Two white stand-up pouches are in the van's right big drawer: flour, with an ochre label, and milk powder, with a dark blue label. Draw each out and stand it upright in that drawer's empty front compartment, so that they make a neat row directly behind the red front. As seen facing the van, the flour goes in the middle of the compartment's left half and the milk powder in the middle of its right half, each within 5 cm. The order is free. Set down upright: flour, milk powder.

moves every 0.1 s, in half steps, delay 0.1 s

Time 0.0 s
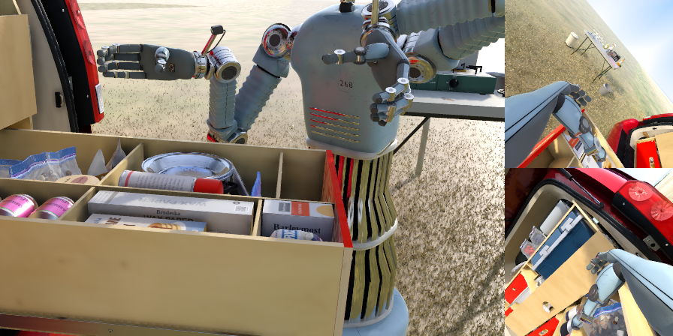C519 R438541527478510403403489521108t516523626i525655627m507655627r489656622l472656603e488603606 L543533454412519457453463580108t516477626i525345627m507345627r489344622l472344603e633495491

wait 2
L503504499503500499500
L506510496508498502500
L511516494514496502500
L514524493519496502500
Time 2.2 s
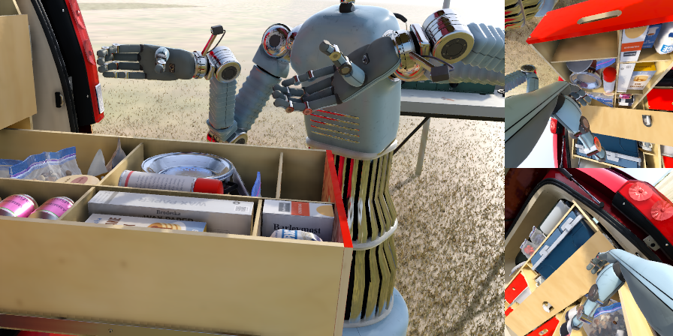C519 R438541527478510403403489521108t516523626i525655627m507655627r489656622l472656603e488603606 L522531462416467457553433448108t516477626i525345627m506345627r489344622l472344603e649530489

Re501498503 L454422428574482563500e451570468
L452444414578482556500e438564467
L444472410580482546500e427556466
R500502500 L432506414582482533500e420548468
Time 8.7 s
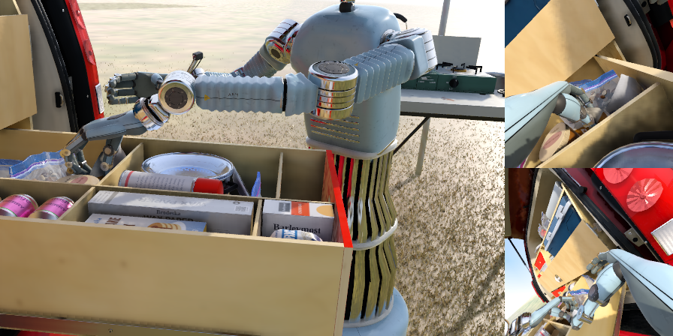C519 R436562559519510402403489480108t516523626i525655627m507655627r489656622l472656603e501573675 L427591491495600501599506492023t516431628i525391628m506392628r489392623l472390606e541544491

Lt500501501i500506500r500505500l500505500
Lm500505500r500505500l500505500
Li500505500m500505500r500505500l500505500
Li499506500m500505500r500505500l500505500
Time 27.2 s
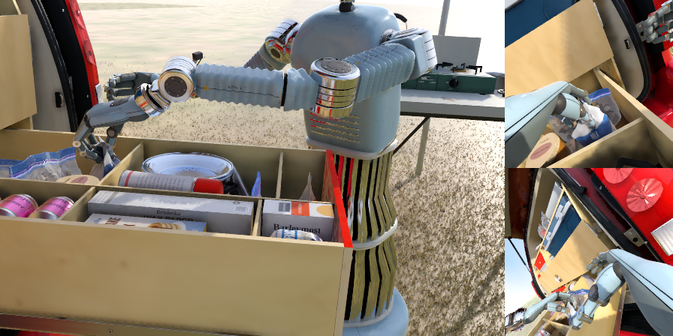C519 R435562559519510402403489479108t516523626i525655627m507655627r489656622l472656603e501572675 L428581501497598518599505491000t516422626i525407627m507408628r489409623l472407606e542540490

L503394499e500442496
L503390497501500503500e496442498
L502392496e498444504
L503390497e493442510
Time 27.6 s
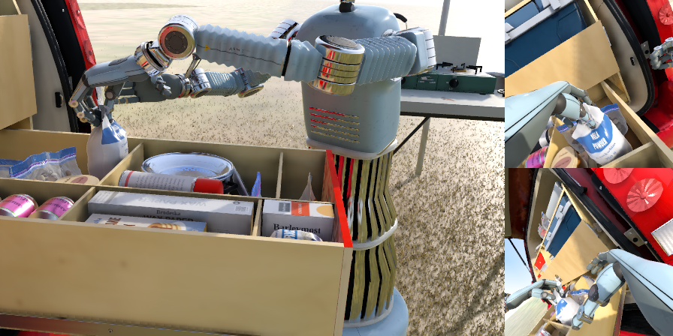C519 R435562560519510402403489480108t516523626i525655627m507655627r489656622l472656603e501572675 L428561501495598518599507491000t516422626i525407627m507408628r489409623l472407606e542531489

L512392499499500502500e500444504
L525398498501500503500e514448493
L554424497e544466467
L588458496e578486441
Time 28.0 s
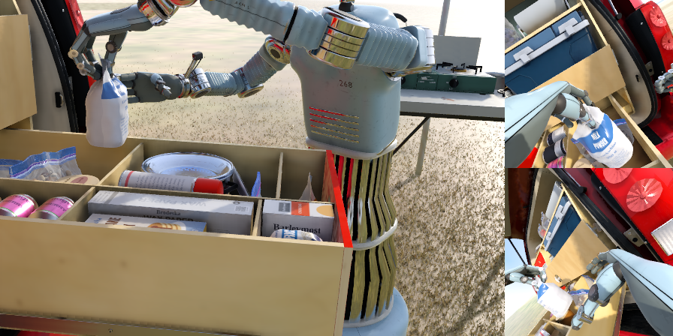C519 R435562560519510402403489480108t516523626i525655627m507655627r489656622l472656603e501573675 L431539500493598519599508491000t516422626i525407627m507408628r489409623l472407606e542519489

L605486496500500500500e596502434
L609498498e599508442
L609502498e601508452
L609504498e599506462
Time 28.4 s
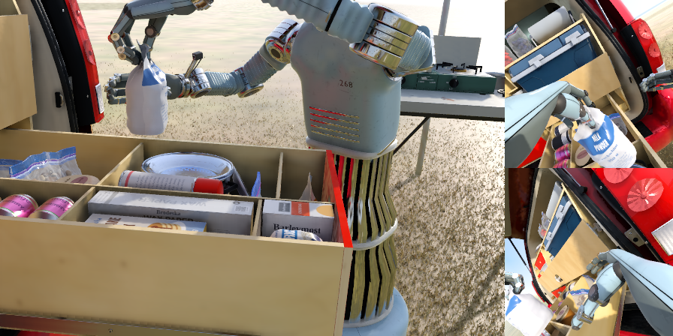C519 R435562559520510402403489479108t516523626i525655627m507655627r489656622l472656603e501572675 L452533500492598518599509492000t515422626i525407627m507408628r489409623l472407606e562518476

L609502498e599506471
L609502498e600506478
L609502498e603502486
L609502498e602502494
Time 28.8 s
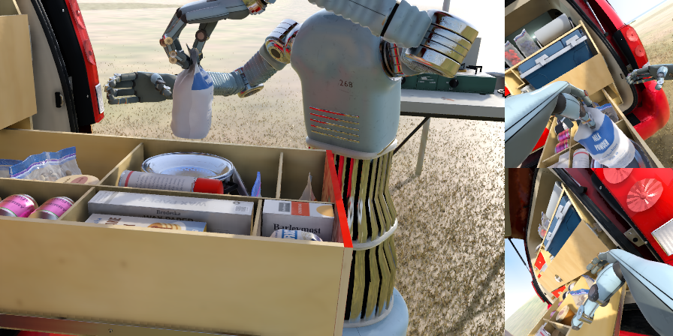C519 R435562560519510402403489479108t516523626i525655627m507655627r489656622l472656603e501572675 L475534499492598518599510492000t515422626i525407627m507408628r489409623l472407606e585519470

L609502498e607498503
L607504497e609492513
L607502497
L609502498
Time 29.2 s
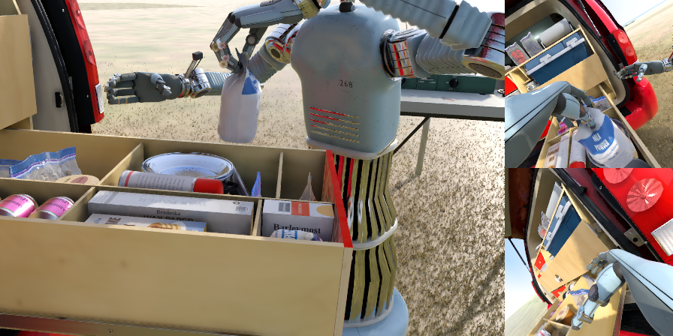C519 R435562559519510402403489479108t516523626i525655627m507655627r489656622l472656603e501572675 L499535499492598518599509492000t515422626i525407627m507408628r489409623l472407606e609518470

L606502498
L603502497
L585502497
L563500498
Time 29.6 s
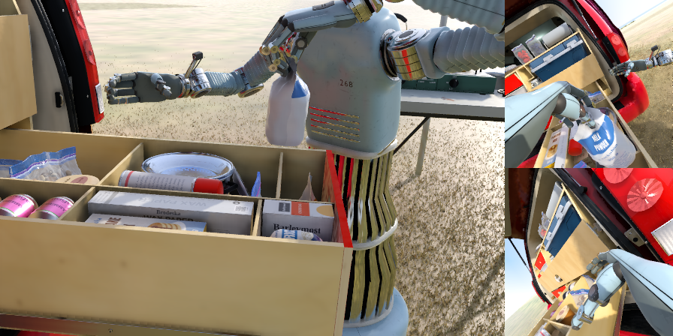C519 R436562559520510402403489479108t516523626i525655627m507655627r489656622l472656603e501572675 L525535498492598518599509492000t515422626i525407627m507408628r489409623l472407606e640511485

L536500499
L513498500
hold
hold
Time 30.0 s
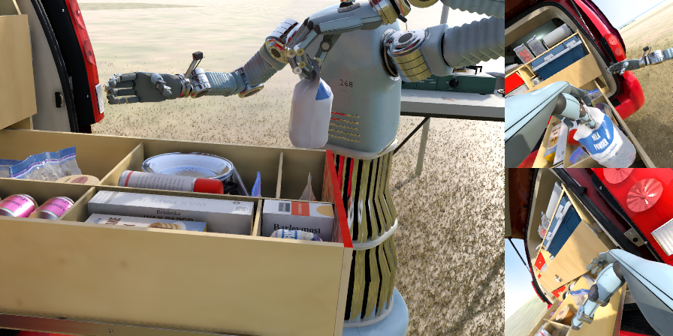C519 R435562560519510402403489479108t516523626i525655627m507655627r489656622l472656603e501572675 L531536498493598518599509491000t515422626i525407627m507408628r489409623l472407606e645507490

hold
hold
hold
hold
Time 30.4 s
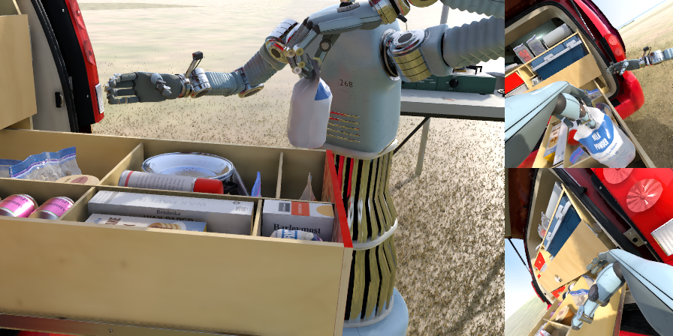C519 R435562560519510402403489480108t516523626i525655627m507655627r489656622l472656603e501572675 L531535498493598519599509491000t515422626i525407627m507408628r489409623l472407606e644507490

hold
hold
hold
hold
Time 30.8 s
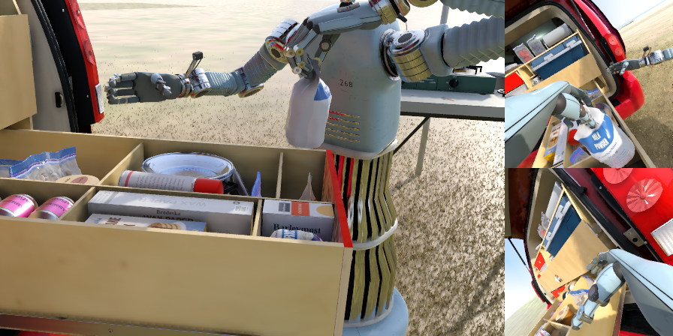C519 R435562560519510402403489480108t516523626i525655627m507655627r489656622l472656603e501572675 L531535498493598519599509491000t515422626i525407627m507408628r489409623l472407606e644507490

hold
hold
hold
hold
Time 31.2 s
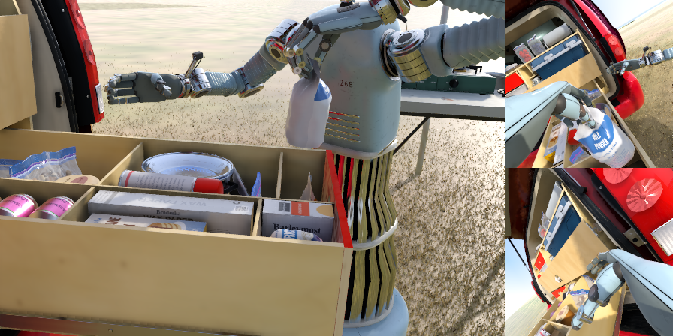C519 R435562560519510402403489480108t516523626i525655627m507655627r489656622l472656603e501572675 L531535498493598519599509491000t515422626i525407627m507408628r489409623l472407606e644507490

hold
hold
hold
L503512495
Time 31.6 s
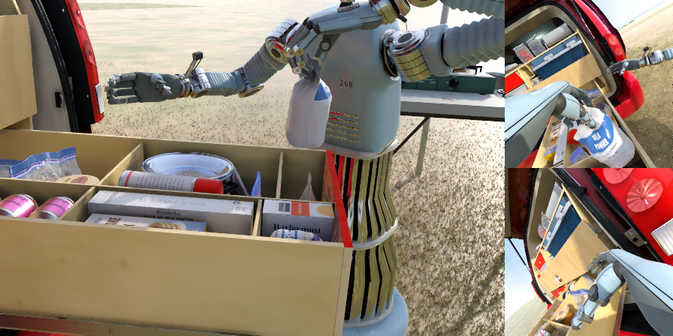C519 R435562560519510402403489480108t516523626i525655627m507655627r489656622l472656603e501572675 L531536498493598519599509491000t515422626i525407627m507408628r489409623l472407606e644507490

L505526489
L505534489
L503538493
L503548497
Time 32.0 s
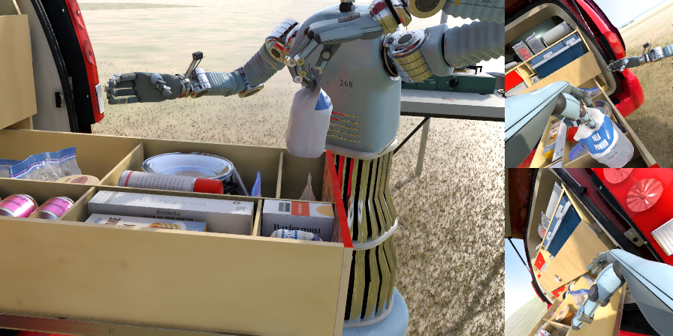C519 R435562559519510402403489480108t516523626i525655627m507655627r489656622l472656603e501572675 L532541496493598519599509491000t515422626i525407627m507408628r489409623l472407606e645507491

L503560499
L502564501
L502564501
L500566500
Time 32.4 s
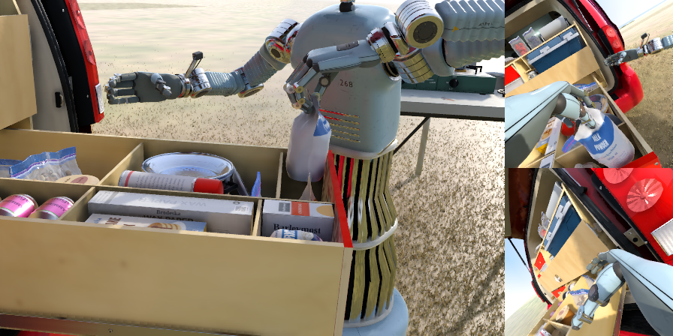C519 R435562559519510402403489480108t516523626i525655627m507655627r489656622l472656603e501572675 L532554496493598519599509491000t515422626i525407627m507408628r489409623l472407606e646508491

L500570500
L502574501
L501574503
L502562501
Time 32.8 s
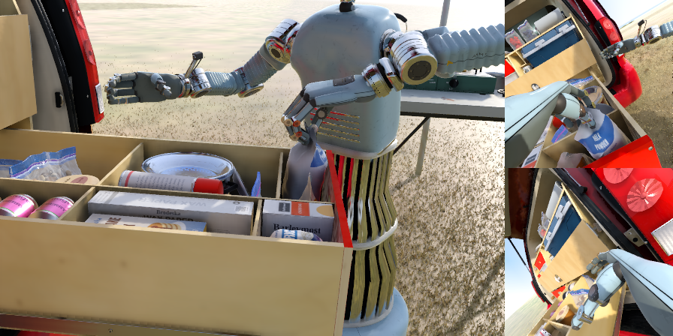C519 R435562559519511402403489480108t516523626i525655627m507655627r489656622l472656603e501572675 L532570496493598519599509491000t515422626i525407627m507408628r489409623l472407606e645514488

L502548501
L504536502e498510495
L504526500
L504522500
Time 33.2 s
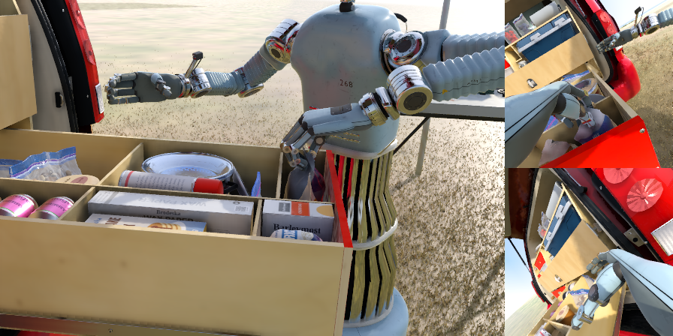C519 R435562559519511402403489480108t516523626i525655627m507655627r489656622l472656603e501572675 L532583496493598519599509491000t515422626i525407627m507408628r489409623l472407606e643520485

L504522500
L503512499
hold
hold
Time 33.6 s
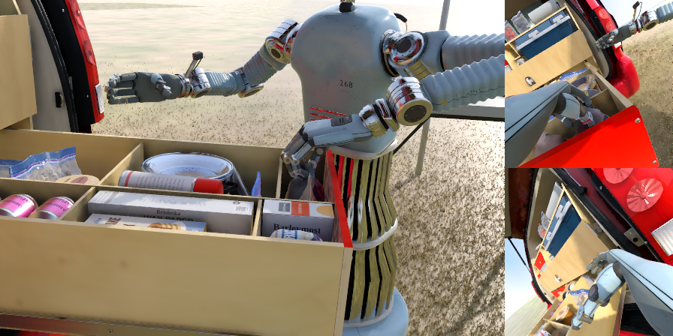C519 R435562559519510402403489479108t516523626i525655627m507655627r489656622l472656603e501572675 L533587496493598519599509491000t515422626i525407627m507408628r489409623l472407606e643521485

L502498501
L502500501t501494499
L502498501t500505502i500494502m500493501r499491503l499491506
L500494500t500524505i502469507m501467505r499473506l497465510
L500490500t501549501i501447502m500447501r500450503l499443500
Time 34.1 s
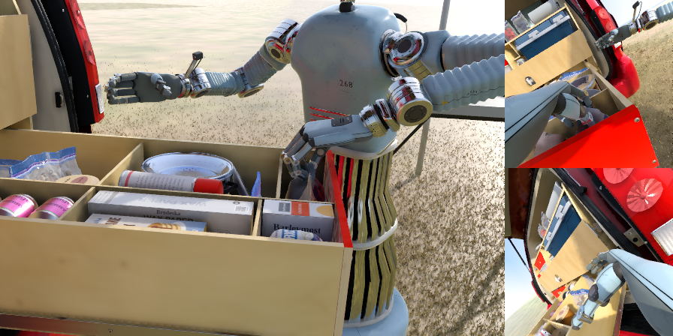C519 R435562559519510402403489480108t516523626i525655627m507655627r489656622l472656603e501572675 L533587496493598519599509491000t515423626i525406628m507407628r489407624l472406607e643521485

L502490501t501546499m500452497r500446496l498451492
L498486499t501537497i499473496m499455493l502474489
L496474500t501545496i497472493m498450491r500461490l500480486
L491448500t501557492i497465489m498448489r501461488l501479484
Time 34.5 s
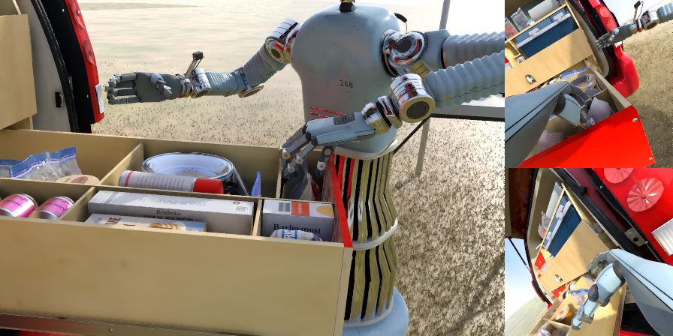C519 R436562559519510402403489479108t516523626i525655627m507655627r489656622l472656603e501572675 L535585496496598520600505493042t516433629i527367634m507382632r489374631l470361615e644519486

L487420500t501560491i497466487m497446487r501460486l502479483
L489408499497506505500t501555489i498465485m498459486r500468487l503484486
R503498497 L503410493503506499500t502532491i500496498m500495498r499494497l501498498
R504498495 L495404478509502500500t499499501i501510505m502513506r499507503l500503503
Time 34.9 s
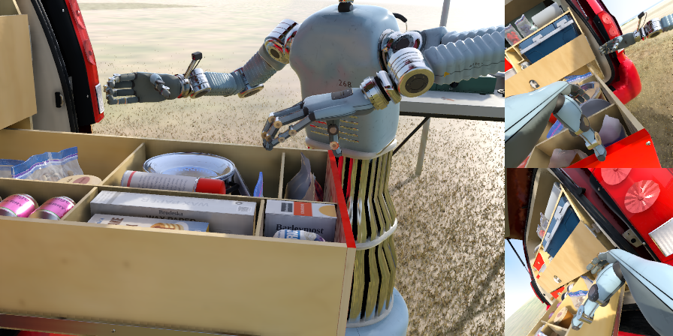C519 R435562560519510402403489480108t516523626i525655627m507655627r489656622l472656603e501572676 L532571495494598519599507492108t517484624i523333622m505328620r490334618l472341600e644513488

L484408464513502500500t498492504i502513507m502518508r499510505
R500500500 L476418452519504502500t497492503i501508504r500508504
R502498501 L473430444523504502500l500501501e456536458
L476446452519502502500e461532465
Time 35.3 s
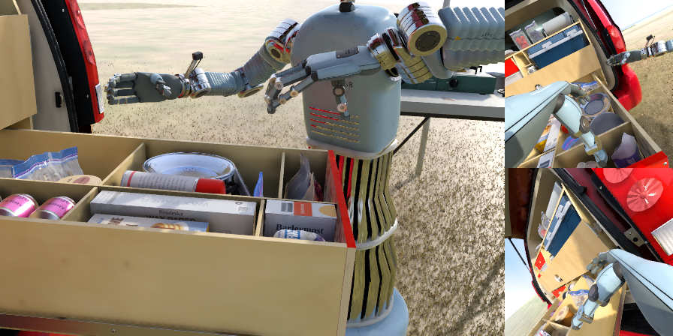C519 R436562559520510402403489479108t516523626i525655627m507655627r489656622l472656603e501573675 L530551488494596528599508491108t517481626i525343627m506343627r489342622l472344602e642514486

L483462466513500501500i500501500e472524476
L491480481508500502500e484508488
Le495504496
Lt500499500
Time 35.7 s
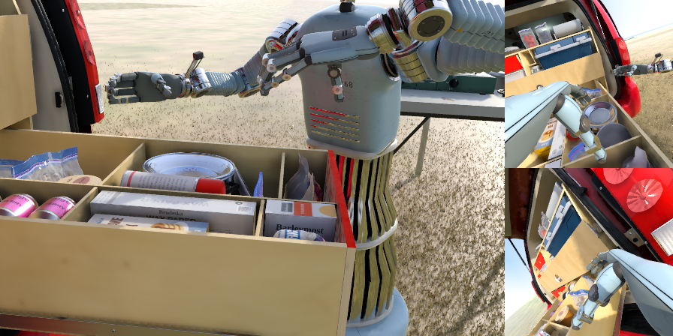C519 R436562559519510402403489480108t516523626i525655627m507655627r489656622l472656603e501572675 L526542480494592539599511491108t516478626i525345627m506344627r489344623l472344603e635519480

L502500501
hold
hold
hold
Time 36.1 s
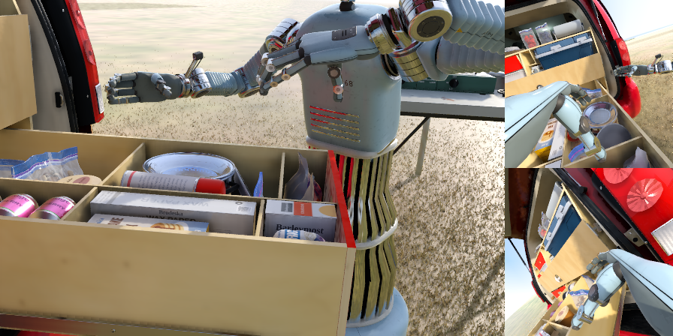C519 R436562559519510402403489480108t516523626i525655627m507655627r489656622l472656603e501572675 L526542480494592539599511491108t516477626i525345627m506344627r489344623l472344603e635519480

hold
hold
hold
hold
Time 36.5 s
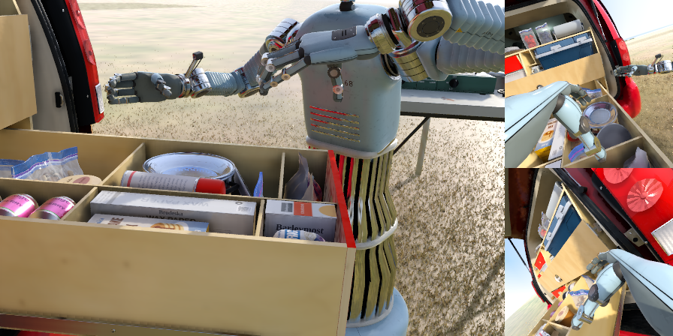C519 R436562559519510402403489480108t516523626i525655627m507655627r489656622l472656603e501572675 L526542480494592539599511491108t516477626i525345627m506344627r489344623l472344603e635519480

hold
hold
hold
hold
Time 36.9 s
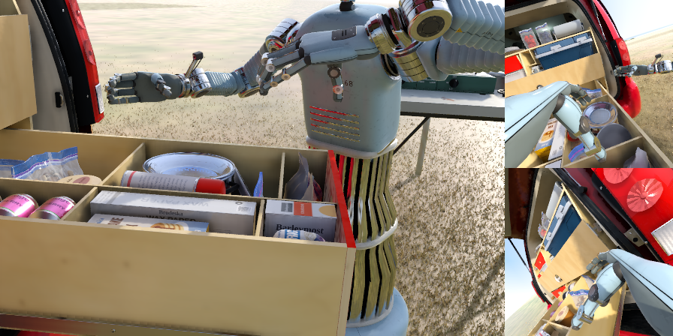C519 R436562559519510402403489480108t516523626i525655627m507655627r489656622l472656603e501572675 L526542480494592539599511491108t516477626i525345627m506344627r489344623l472344603e635519480

hold
hold
hold
hold
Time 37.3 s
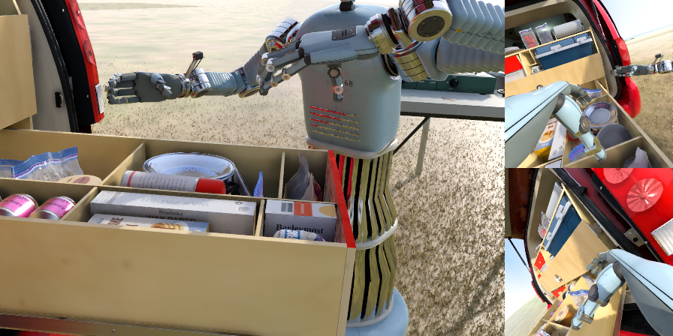C519 R436562559519510402403489480108t516523626i525655627m507655627r489656622l472656603e501572675 L526542480494592539599511491108t516477626i525345627m506344627r489344623l472344603e635519480

done
